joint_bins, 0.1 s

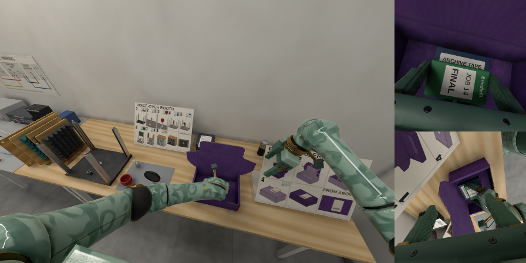R joints 46 33 -37 93 105 -117 -2, 490 -189 272, 6 34 -94, -98 18 0, 81. L joints 40 3 -79 61 24 -70 96, 492 2 43, 56 0 -83, 0 -100 0, 97. Torso joints 486. Base. Camera 108 18 732, 74 16 -65, 22 -98 0

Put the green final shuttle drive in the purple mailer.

127 122 127 122 118 133 129 188 128 128 128 127 128 128 127 255 128 128 128 128
